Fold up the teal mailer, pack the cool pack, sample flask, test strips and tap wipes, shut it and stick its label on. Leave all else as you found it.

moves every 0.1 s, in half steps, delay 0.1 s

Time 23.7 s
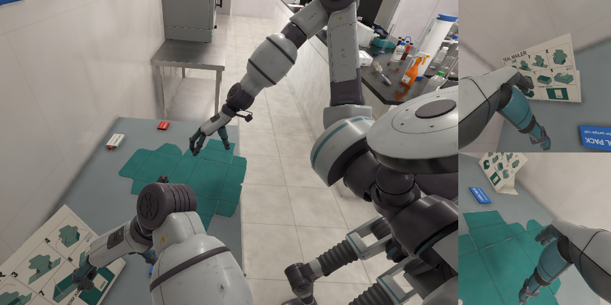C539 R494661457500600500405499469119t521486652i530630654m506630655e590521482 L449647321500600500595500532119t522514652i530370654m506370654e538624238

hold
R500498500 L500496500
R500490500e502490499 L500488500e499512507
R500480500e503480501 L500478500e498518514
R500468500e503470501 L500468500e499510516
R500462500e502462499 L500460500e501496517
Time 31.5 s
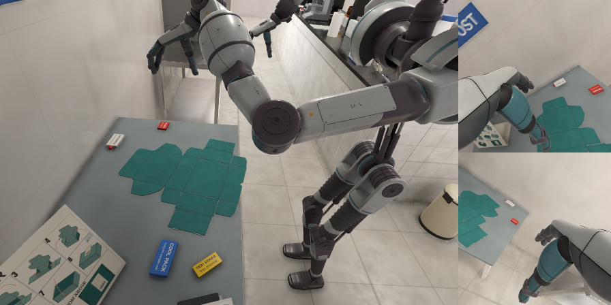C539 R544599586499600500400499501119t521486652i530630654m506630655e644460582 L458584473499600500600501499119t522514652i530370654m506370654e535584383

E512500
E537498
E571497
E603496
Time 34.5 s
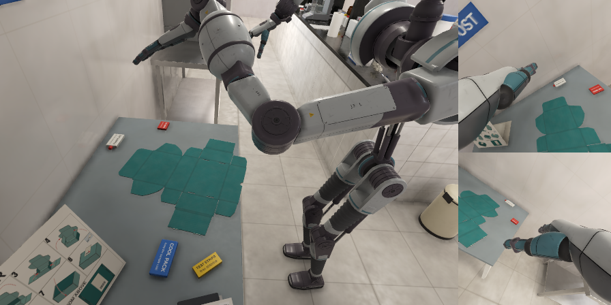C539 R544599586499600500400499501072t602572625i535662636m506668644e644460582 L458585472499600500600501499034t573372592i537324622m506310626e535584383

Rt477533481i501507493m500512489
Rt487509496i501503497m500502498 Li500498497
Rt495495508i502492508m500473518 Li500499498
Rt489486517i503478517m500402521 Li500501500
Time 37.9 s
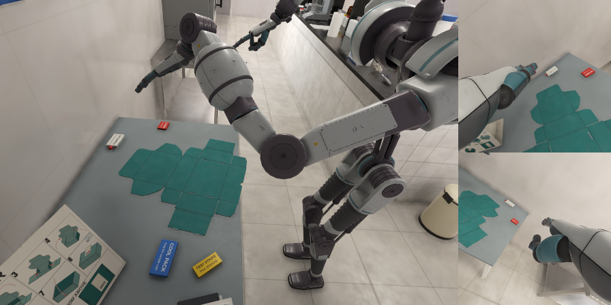C539 R544599586499600500400499501000t545596618i538677620m508550580e644460582 L459605458512599502598489485035t573372592i537323620m506310626e544605377

L513590428502514490500e552574477
L517596422502512490500e558574477
L523596420502512490500e560572479
L527594416500512490500e562568479
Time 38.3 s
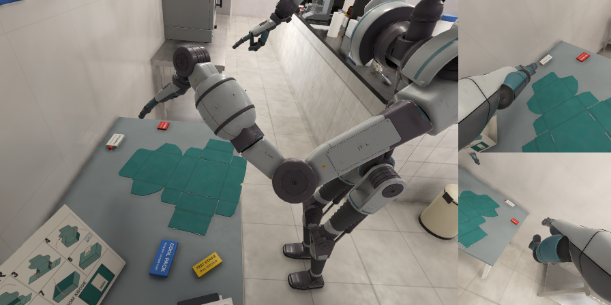C539 R544599586499600500400499501000t545596618i538677620m508550580e644460582 L462624443519598501595482475035t573372592i537323620m506310626e555620373

L531600414500512490500e564566477
L533596413500512492500e566562477
L535592415500512494500e566556479
L537588417498510494500e566550481
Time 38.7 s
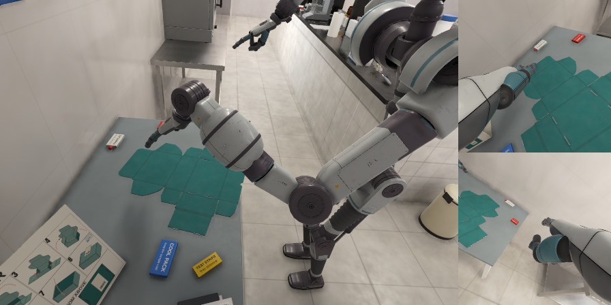C539 R544599586499600500400499501000t545596618i538677620m508550580e644460582 L469644425526597500591476467035t573372592i537323620m506310626e569634368

L539584419498510494500e562544481
L541576425498508494500e558538483
L539570431498508494500e554534485
L535558439498506496500e548528487
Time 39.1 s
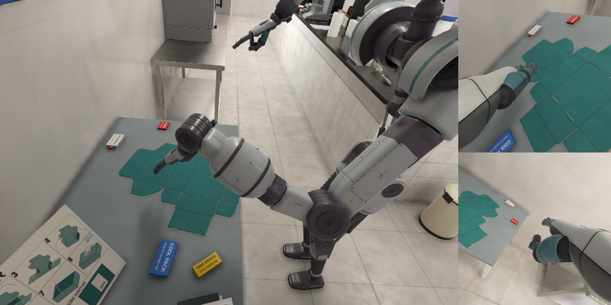C539 R544599586499600500400499501000t545596618i538677620m508550580e644460582 L477661409529596498588472460035t573372592i537323620m506310626e582644364

L533550447498506496500e542522487
L529540456e534518489
L521530466498504498500e526512492
L514522478e516508496
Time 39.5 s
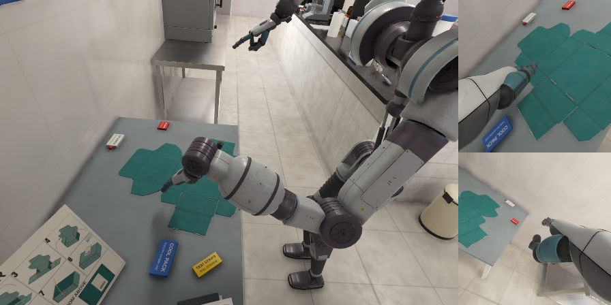C539 R544599586499600500400499501000t545596618i538677620m508550580e644460582 L484672397531595496585470457035t573372592i537323620m506311626e591649362

L508512488
hold
hold
hold
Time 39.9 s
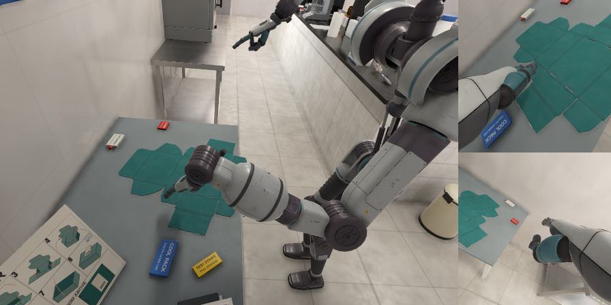C539 R544599586499600500400499501000t545596618i538677620m508550580e644460582 L486675394532595495585470456035t573372592i537323620m506311626e594650361

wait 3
R498502502
R498504502
R498508502
R496510504500500502500
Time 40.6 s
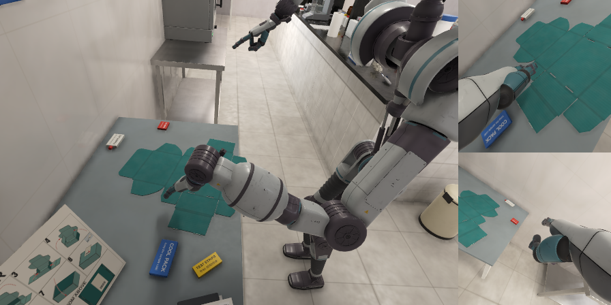C539 R544599586499600500400499501000t545596618i538677620m508550580e644460582 L486675394532595495585469456035t573372592i537323620m506311626e594650361

R494512506
R494512506502502502500
R494516506
R492518506
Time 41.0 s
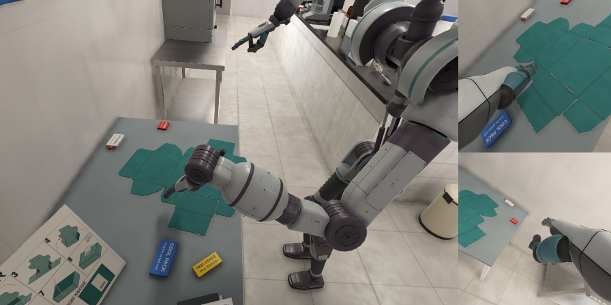C539 R543602587498600500400498502000t545596618i538677620m508550580e645464586 L486675394532595495585469456035t573372592i537323620m506311626e594650361

R490520508502500502500
R488522508
R490524508502502504500
R490528508
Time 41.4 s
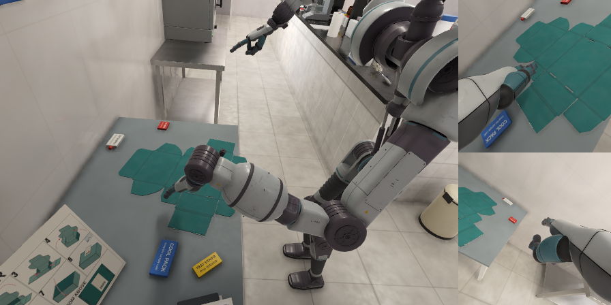C539 R540606588498600501400498502000t545596618i538677620m508550580e645469592 L486675394532595495585469456035t573372592i537323620m506311626e594650361

R488530506e513554546
R486532506502502502500e509556544
R484534504e511562544
R484536504502502502500e509566544
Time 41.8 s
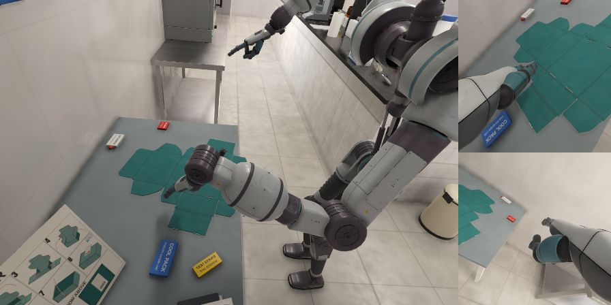C539 R538612590496600502400496503000t545596618i538677620m508550580e647480601 L486674394532595495585470456035t573372592i537323620m506311626e594650361

R482536502502502502500
R480534502504502504500 L498496500500500500500
R482542500e507580544
R482544498502502502500e507586542
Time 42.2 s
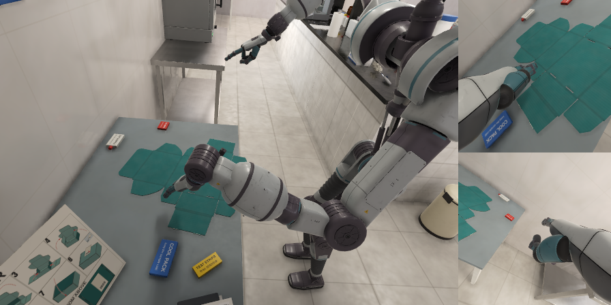C539 R534619591495600504400495505000t545596618i538677620m508550580e648493609 L486674394532595495585469456035t573372592i537323620m506311626e594650361

R480542496502504502500e505588538
R480546494e501588534
R478546490502502500500e498594532
R478544486502502500500e496596528
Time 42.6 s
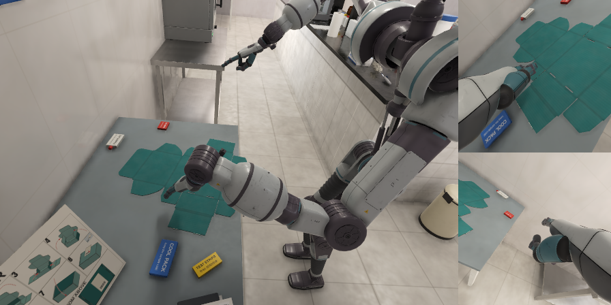C539 R530629590494600505400494507000t545596618i538677620m508550580e648510617 L486675394532595495585469456035t573372592i537323620m506311626e594650361

R478546484502504500500e492598524
R478548482e492600520
R476548478502502498500e492602518
R476548474502502498500e486602512
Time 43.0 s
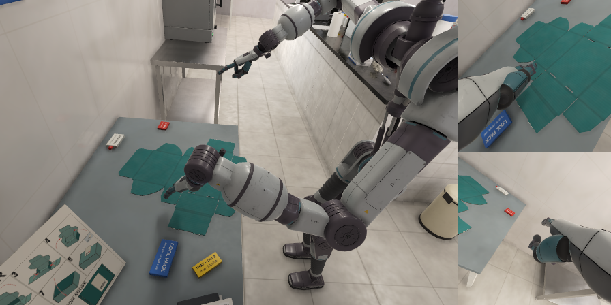C539 R526638587495600506401495509000t545596618i538677620m508550580e647530622 L486675394532595495585469456035t573372592i537323620m506311626e594650361

R478546472502502498500e486602508
R478548470502502496500
R475544466502500496500
R477546462502500496500
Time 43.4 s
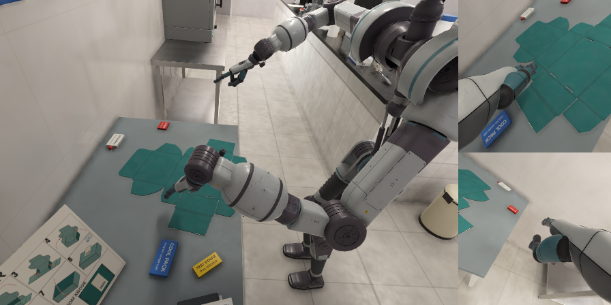C539 R521648582498600507401497510000t545596618i538677620m508550580e644551624 L486675394532595495585469456035t573372592i537323620m506311626e594650361

R479546460500500496500
R479542458500500496500
R479540454500500494500e476600478
R481540450500500494500e476602474
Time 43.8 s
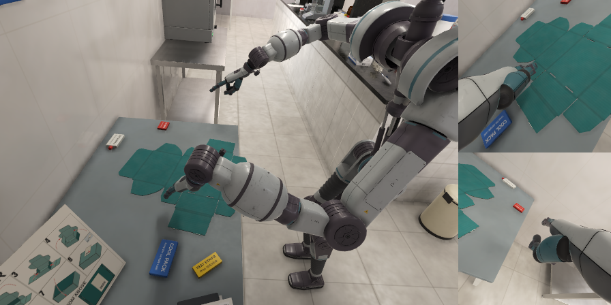C539 R517657574501600507401500510000t545596618i538677620m508550580e640571622 L486675394532595495585469456035t573372592i537323620m506311626e594650361

R481538450500500494500e474596470
R481534448500498494500e471590466
R481528444500498492500e471586464
R485530442500498492500e469584460
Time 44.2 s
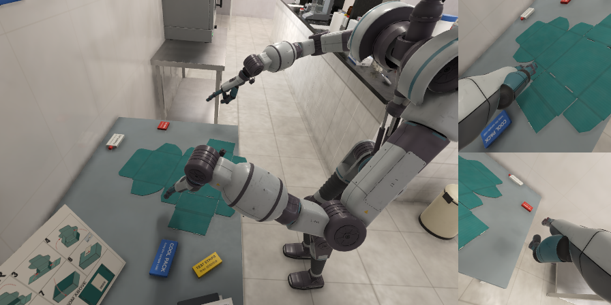C539 R513665564506600506401505510000t545596618i538677620m508550580e634591616 L486675394532595495585469456035t573372592i537323620m506311626e594650361

R485530442500498492500e471580458
R485526442498498492500e471576456
R487522442498496492500e471570454
R491524442498496492500e473566452
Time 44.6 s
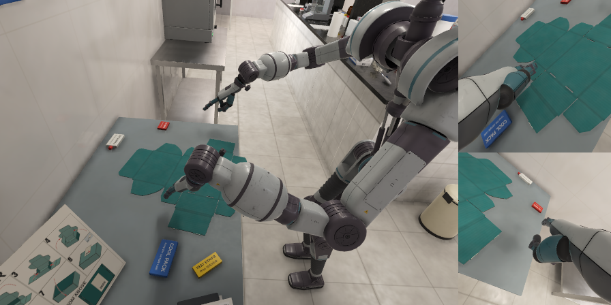C539 R510671552512599505401511508000t545596618i538677619m508550580e628608607 L486674394532595495585469456035t573372592i537323620m506311626e594650361

R489516442498496492500e473562452
R491514442498496492500e471558450
R493516442498496492500e473554452
R493512444498496492500e475548452
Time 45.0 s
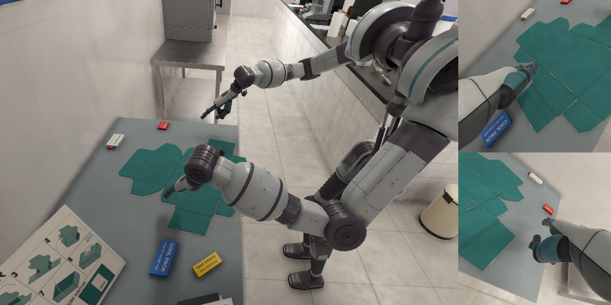C539 R508675540518598504402518505000t545596618i538677619m508550580e622621597 L486675394532595495585469456035t573372592i537323620m506311626e594650361

R495508446498496492500e475544452
R495508450498496494500e477540454
R497508452498496494500e479538456
R497504454498496494500e479534458
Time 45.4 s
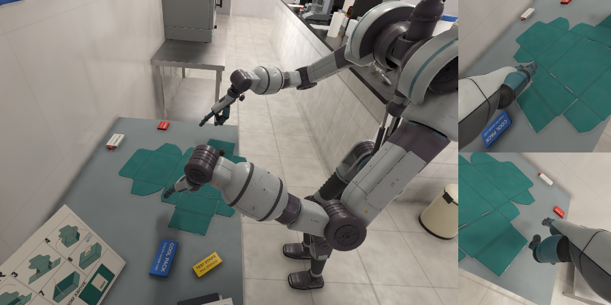C539 R507677529523597502403523502000t545596618i538677619m508550580e618630588 L486675394532595495585469456035t573372592i537323620m506311626e594650361

R497502456498496494500e479530460
R497502460500496494500e481524464
R499502464500496494500e485522466
R500500468498496496500e488520470
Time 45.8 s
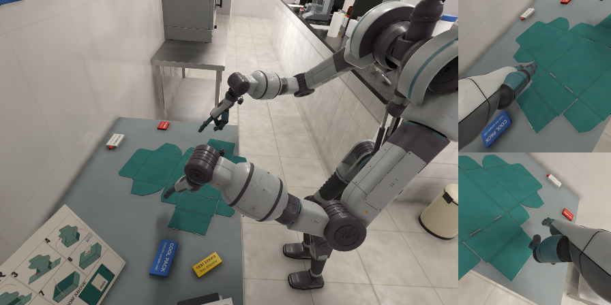C539 R507678520527596502404527499000t545596618i538677619m508550580e614636580 L486675394532595495585469456035t573372592i537323620m506311626e594650361

R500502474498498496500e490518474
R500502478e490514478
R498498482500498498500e492510482
R500500484e494508486
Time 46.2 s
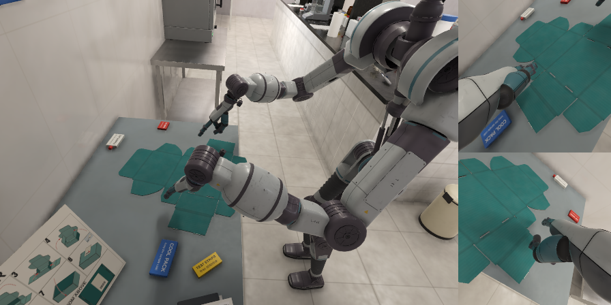C539 R507678514530595502405530497000t545596618i538677619m508550580e611640574 L486675394532595495585469456035t573372592i537323620m506311626e594650361

R502500488500498498500e496506490
hold
hold
R500502500
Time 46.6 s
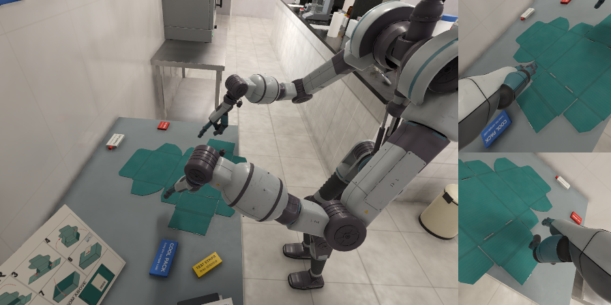C539 R507678511531595502405531496000t545596618i538677619m508550580e610641572 L486675394532595495585469456035t573372592i537323620m506311626e594650361

hold
hold
R502534500498500500500 L502534502
R504566502 L504564504
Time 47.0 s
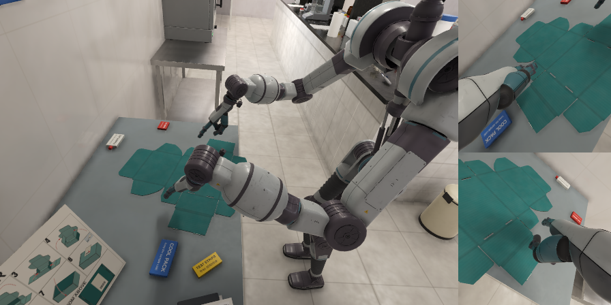C539 R507678511531595502405531496000t545596618i538677619m508550580e610641572 L486675394532595495585469456035t573372592i537323620m506311626e594650361

R508574500 L508572504
R502548500 L504548500
R502532500 L502532500
R504528500 L502528500
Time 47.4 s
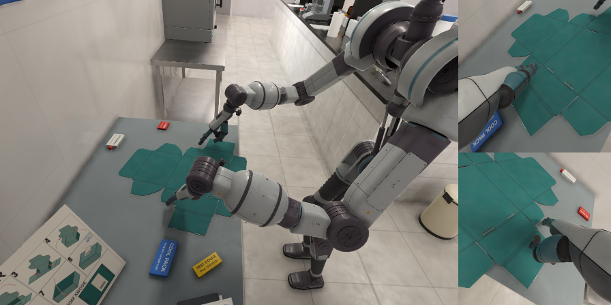C539 R508690511531595501405531495000t545596618i538677619m508550580e614644570 L487686394532595495585469456035t573372592i537323620m506311626e597653362

R502522500 L502522500
R500518500 L500518500
R502514500 L502514500
hold
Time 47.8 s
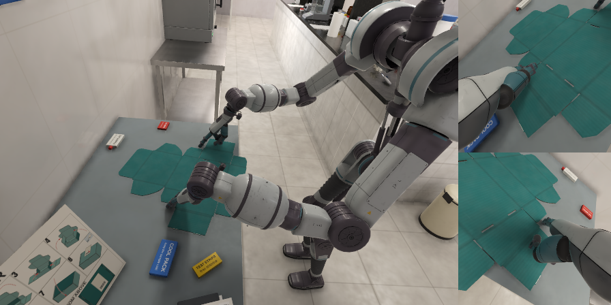C539 R508694511530596501405530495000t545596618i538677619m508550580e616645570 L487691394532595495585470456035t573372592i537323620m506310625e599653362

Ri500499502
Ri500497504
Ri501495505 Lm500502503
R504506496i501496504 L506502504
